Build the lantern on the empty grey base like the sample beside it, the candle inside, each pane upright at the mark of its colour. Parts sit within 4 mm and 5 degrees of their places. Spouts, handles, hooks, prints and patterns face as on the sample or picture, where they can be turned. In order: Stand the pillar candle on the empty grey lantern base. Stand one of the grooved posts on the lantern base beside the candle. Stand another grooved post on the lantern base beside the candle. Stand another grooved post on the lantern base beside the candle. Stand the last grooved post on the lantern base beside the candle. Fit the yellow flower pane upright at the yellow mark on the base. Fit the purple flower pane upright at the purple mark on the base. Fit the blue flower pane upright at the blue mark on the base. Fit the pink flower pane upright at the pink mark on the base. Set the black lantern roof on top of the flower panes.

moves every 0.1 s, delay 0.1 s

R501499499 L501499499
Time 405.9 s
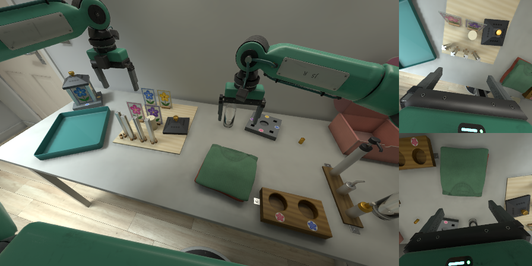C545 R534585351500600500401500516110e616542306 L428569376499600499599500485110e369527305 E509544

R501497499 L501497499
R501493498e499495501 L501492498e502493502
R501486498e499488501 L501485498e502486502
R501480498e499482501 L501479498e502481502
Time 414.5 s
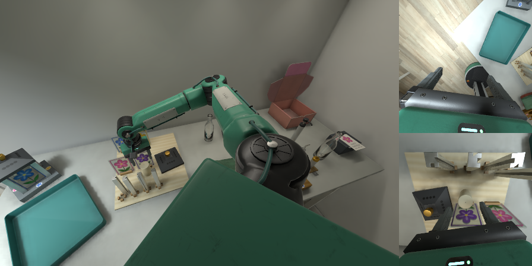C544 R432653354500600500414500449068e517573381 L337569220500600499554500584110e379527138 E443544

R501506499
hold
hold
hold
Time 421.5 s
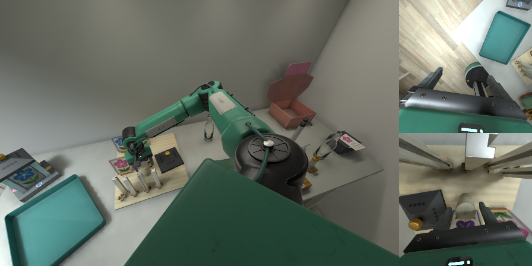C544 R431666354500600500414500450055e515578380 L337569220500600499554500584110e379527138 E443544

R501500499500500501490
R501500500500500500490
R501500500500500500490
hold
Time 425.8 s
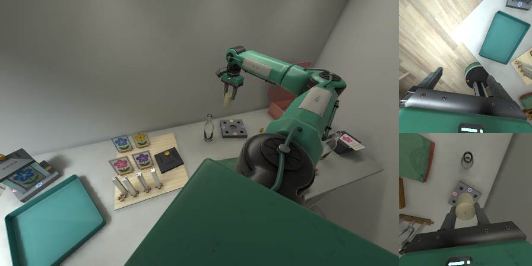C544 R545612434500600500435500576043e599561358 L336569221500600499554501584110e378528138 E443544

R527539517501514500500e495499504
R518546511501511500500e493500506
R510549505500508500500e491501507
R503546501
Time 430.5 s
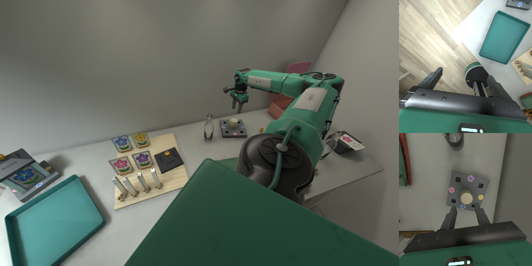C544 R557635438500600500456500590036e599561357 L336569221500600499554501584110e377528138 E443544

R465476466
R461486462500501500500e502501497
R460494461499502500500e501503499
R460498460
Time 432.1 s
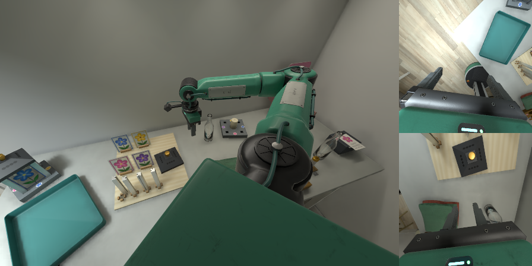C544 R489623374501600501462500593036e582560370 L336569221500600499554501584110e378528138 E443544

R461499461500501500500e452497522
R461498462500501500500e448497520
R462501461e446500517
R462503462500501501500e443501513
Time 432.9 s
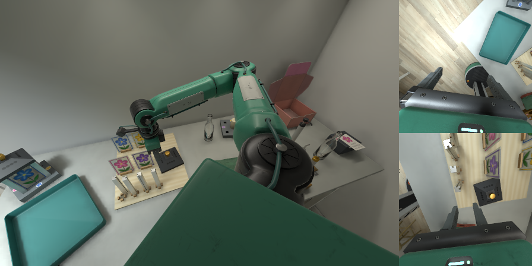C544 R456627341500600501466500594036e538561383 L337569221500600499554501584110e378527138 E443544

R491522489
R496518494
R499512498
R501506499
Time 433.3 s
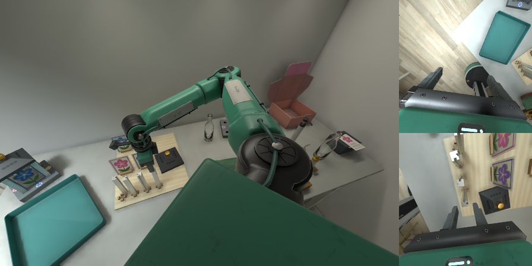C544 R450636336500600500467500594036e528565383 L337569220500600499554501584110e378527138 E443544

R501502500
hold
hold
hold
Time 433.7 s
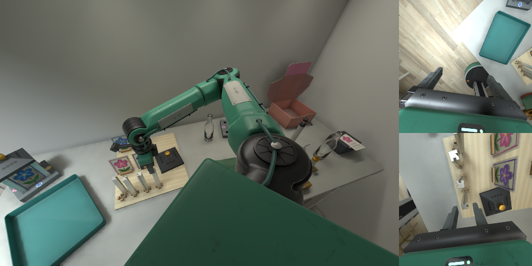C544 R450638336500600500467500594036e528566383 L337569220500600499554500584110e378527138 E443544

hold
R502499500
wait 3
R502506499500502500500
R502514499500504500500e495503499
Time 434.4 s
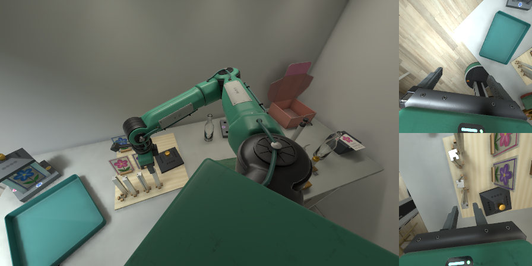C544 R450638336500600500467500594036e529566383 L337569220500600499554500584110e378528138 E443544

R502522499
R501526499
R501520499
R501510500
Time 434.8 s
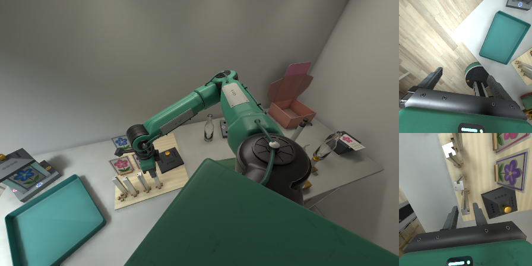C544 R450647336500600500470500595036e527570383 L337569221500600499554501584110e378528138 E443544

R501503500
hold
hold
R501499500500500500464
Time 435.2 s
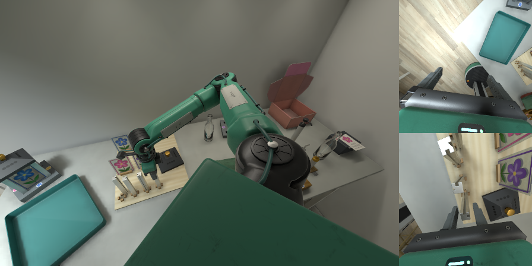C544 R450650336500600500470500595036e527571383 L337569220500600499554500584110e378528138 E443544

hold
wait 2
R501500499
hold
hold
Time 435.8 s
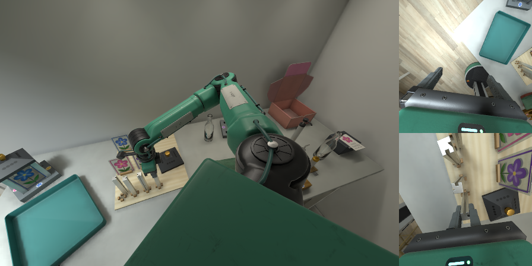C544 R450650336500600500470500595018e527571383 L337569220500600499554500584110e378528138 E443544

hold
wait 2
R501492500
R501482500
R502471501
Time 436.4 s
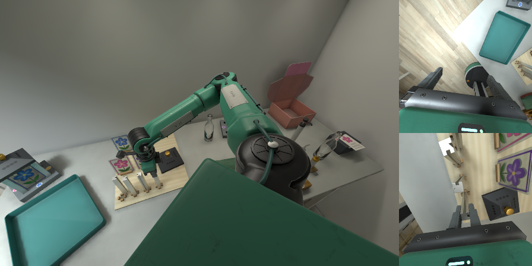C544 R451648336500600500470500595018e527570383 L337569220500600499554501584110e378528138 E443544

R506464503500501500500
R516461511500502500500
R527464519500502500500
R536475526500502500500e550486497
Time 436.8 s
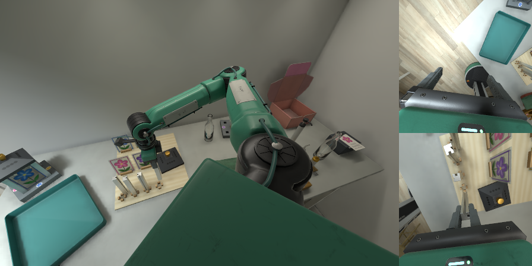C544 R455633339500600500472500596018e534565383 L337570220500600499554500584110e379528138 E443544

R541487530500503500500
R543494531500503500500
R543496532501503500500
R542496532
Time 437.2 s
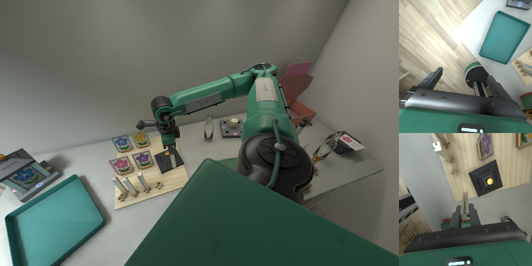C544 R472628352499600500476500597018e558561380 L337569220500600499554500584110e378528138 E443544

R542496531500502499500
R543496531500503499500
R543496531501503500500
R543497532501503500500
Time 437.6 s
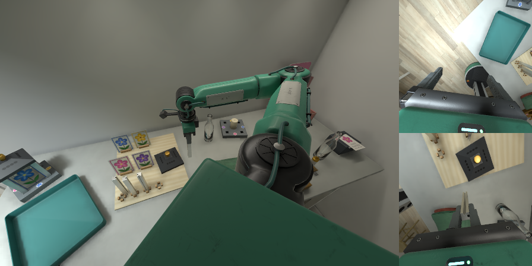C544 R491626366500600500479500598018e581560370 L337569221500600499554500584110e378528138 E443544

R543497532500503500500e535501475
R542496531500502500500e531503475
R542495531500502500500e527502476 Le500497502
R543495531500503500500e523500477
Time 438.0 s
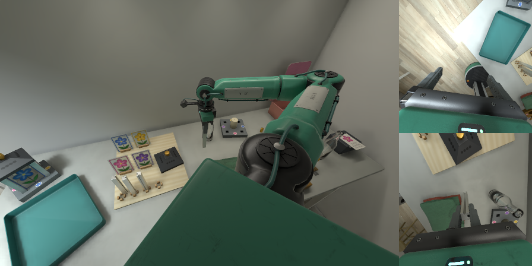C544 R510624381500600500483500599018e598559358 L336568221500600499554500584110e378527139 E443544

R543497531501503500500e519500480
R543497532501503499500e516501482
R542496532e513501485
R543496531500502500500e511499487
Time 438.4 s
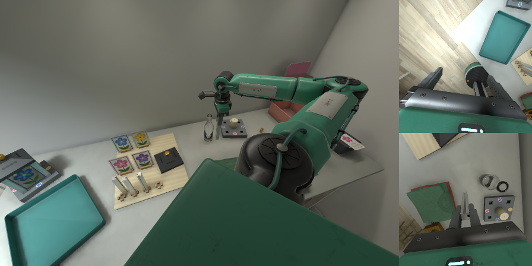C544 R528624395500600500487500599018e608560349 L336569221500600499554501584110e378527139 E443544

R542496531501503500500e508501489
R542495531501503500500
R543496531501503500500
R543498531e502499497
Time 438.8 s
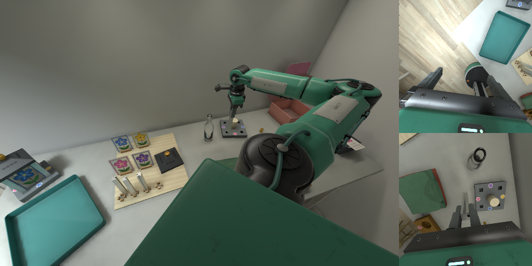C544 R547623409499600500491500600018e612560343 L336569221500600499554501584110e378527139 E443544

R542501531500502499500e499502501
R541508530500503499500e497501504
R537515528501503500500e496500505
R529523521501503500500e494502507
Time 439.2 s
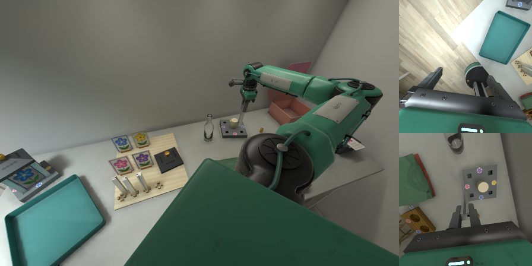C544 R565625423500600500495500600018e612560343 L336569221500600499554501584110e378527139 E443544

R520529514e494502508
R510528507501501499500e494501507
R504525501e495502506
R501518499e496501505
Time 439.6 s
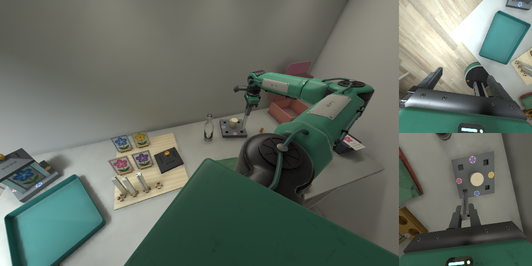C545 R573638429500600500498500600018e610561345 L336569221500600499554501584110e378527138 E443544

R500511499e497500504
R500505498e497501504
R500500498
hold
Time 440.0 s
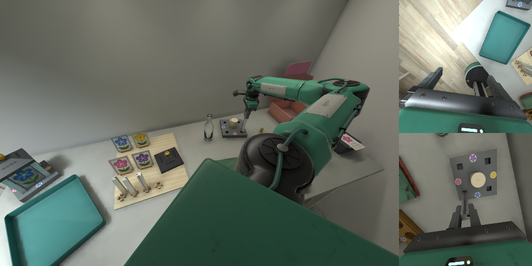C544 R573643429500600501498499600018e609562347 L336569221500600499554501584110e378527138 E443544

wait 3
R500498498
R499498498
hold
hold
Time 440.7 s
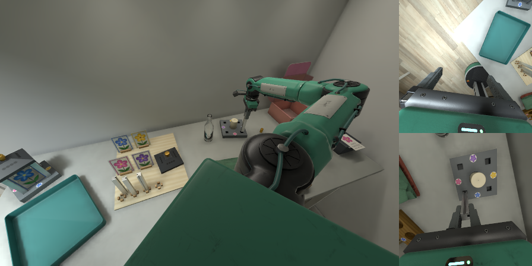C544 R573643429500600501498499600018e609562346 L336569221500600499554501584110e378527138 E443544

hold
R501501498
R501503498
R500504498
R500504498
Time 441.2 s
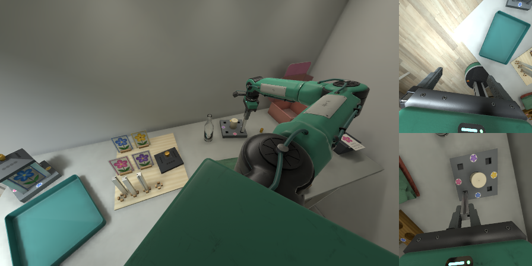C544 R573644429500600501498499600018e609562347 L336569221500600499554501584110e378527138 E443544

R500505498
R500506499
R501508498
R501509498
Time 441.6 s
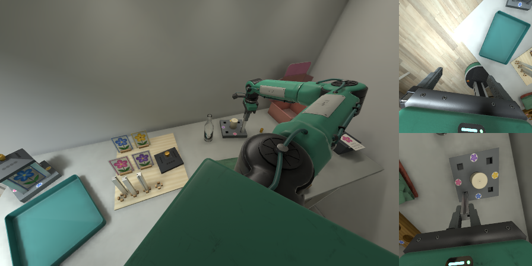C544 R573647429500600501498499600018e608562347 L336569221500600499554501584110e378527138 E443544

R500508498
R500507498499500500500
hold
R501501498
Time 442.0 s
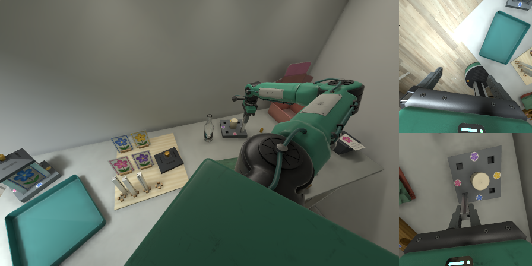C544 R573651429500600501498499600018e607562348 L336569221500600499554501584110e378527139 E443544

hold
hold
R500501498499500500518
hold
hold
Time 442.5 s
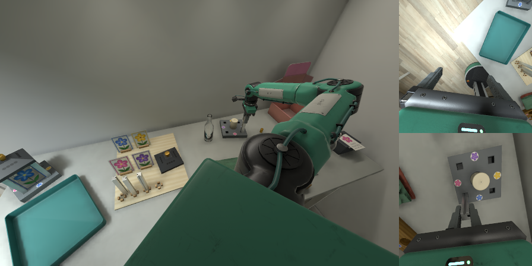C544 R573651429500600501498499600030e607562349 L336569221500600499554501584110e378527139 E443544

hold
R501497498
R501490499
R500480499e504502495
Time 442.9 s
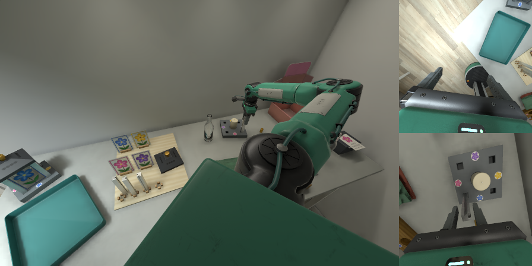C544 R573651428500600500498500600036e607562349 L336569221500600499554501584110e378527138 E443544

R499469498e506501493
R497460497e507500491
R489455490500499500500
R479456483500498500500
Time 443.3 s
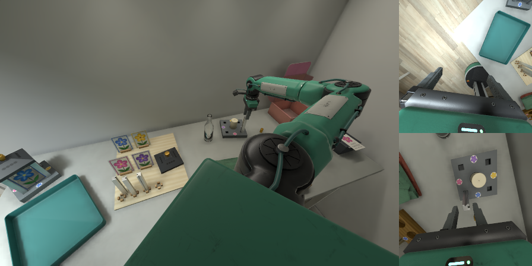C544 R572639428500600500498500600036e610562345 L336569221500600499554501584110e378527138 E443544

R468466475500498500500
R459478470500498500500e503499496
R456489467500498500500e500502500
R455496467500497500500e497501504
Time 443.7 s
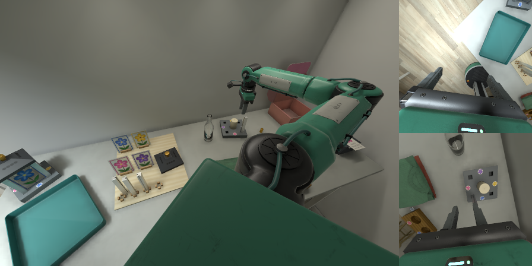C544 R559624419500600501495499600036e612560342 L336569221500600499554501584110e378527139 E443544

R455499466e494500508
R454500466499498501500e492499511
R454501466499497501500e489499514
R455501466e486499517
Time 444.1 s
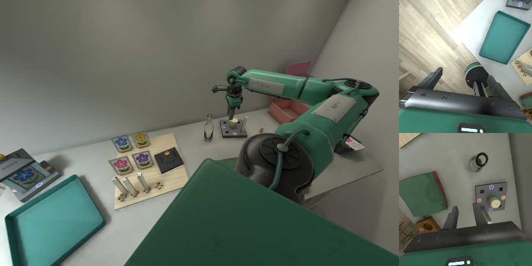C544 R539624404500600501492499600036e611560345 L336569221500600499554501584110e378527139 E443544

R455501465500498500500e483500519
R455500466500497500500e480501522
R455500466
R455500466499498501500
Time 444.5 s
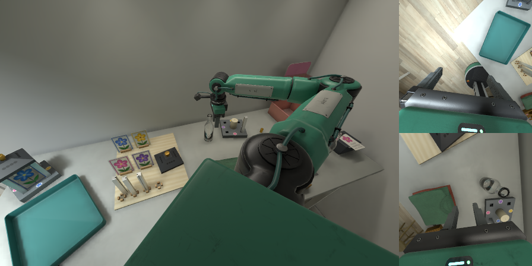C544 R519624390501600501488499599036e604560353 L336569221500600499554501584110e378527139 E443544

R455500466499498501500
R455500466500498500500
R455501466500497500500
R455501467
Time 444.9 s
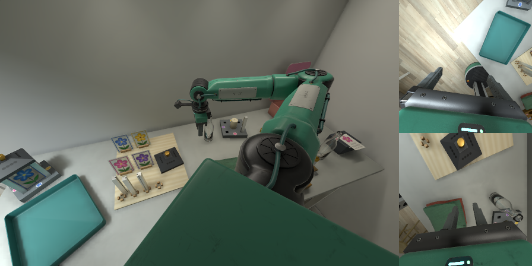C544 R499624375500600501485499599036e591560364 L336569221500600499554501584110e378527139 E443544

R456500467500498501500
R456500467500497500500e447500526
R455500466499497500500e442499524
R455500467e441498520
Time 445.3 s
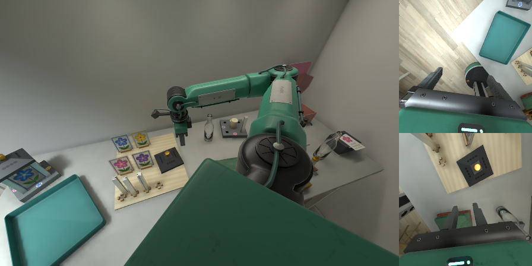C544 R479625361500600501481499598036e570561376 L336569221500600499554501584110e378527138 E443544

R455501467500498501500
R455501467500497501500
R457502467500498500500
R457504467500498500500
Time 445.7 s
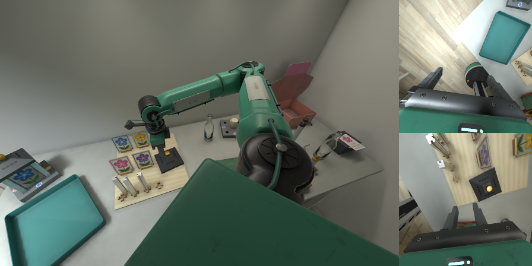C544 R459626347500600500478500597036e544561383 L337569221500600499554501584110e378527138 E443544

R461508471500498501500e444503499
R466513475500497501500
R475516481
R485518487500498500500
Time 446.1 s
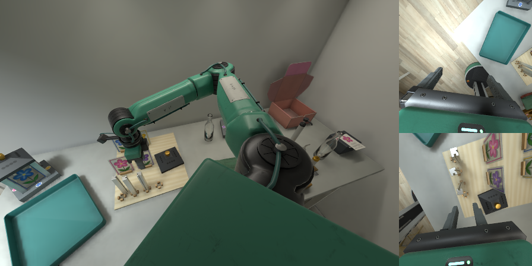C544 R441629334500600501474499597036e520562383 L337569220500600499554500584110e379527138 E443544

R493516494
R498512497
R500507499
hold
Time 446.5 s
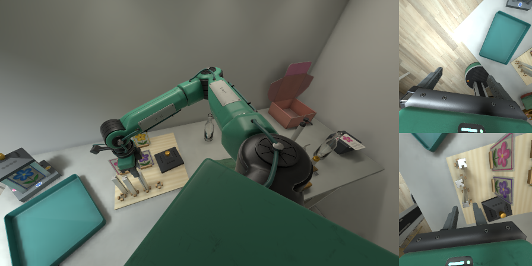C544 R437636330501600501472499596036e512565381 L337569220500600499554500584110e379527138 E443544

hold
hold
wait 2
R502499501
R503500501
